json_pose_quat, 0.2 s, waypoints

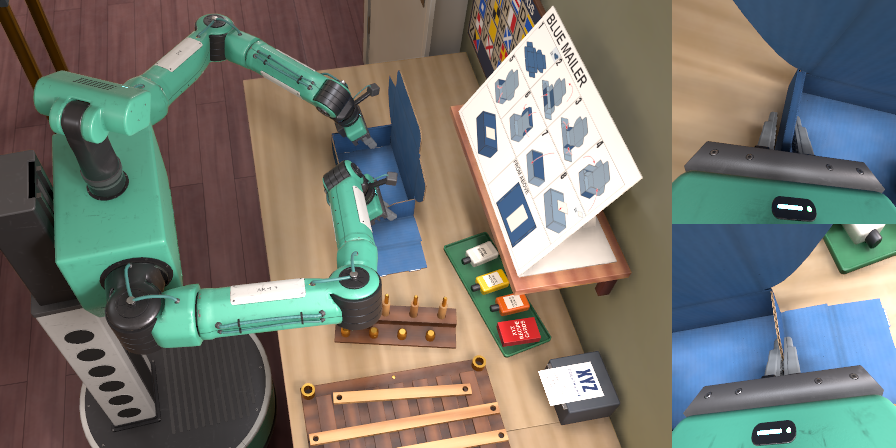R 654 44 886, 58 -1 -82, -4 -100 -1, 2. L 666 285 892, 49 1 -87, 1 -100 0, 21. Base. Camera 291 -955 2373, 12 55 -82, 97 -23 -1
{"right": {"position": [0.654, 0.044, 0.886], "rotation": [0.001, -0.953, 0.020, -0.303], "gripper": 0.002}, "left": {"position": [0.666, 0.285, 0.892], "rotation": [0.003, -0.968, -0.007, -0.251], "gripper": 0.021}, "base": [0.000, 0.000, 0.000]}

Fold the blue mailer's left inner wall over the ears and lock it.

{"right": {"position": [0.653, 0.043, 0.883], "rotation": [0.000, -0.954, 0.019, -0.300], "gripper": 0.000}, "left": {"position": [0.667, 0.286, 0.895], "gripper": 0.000}}
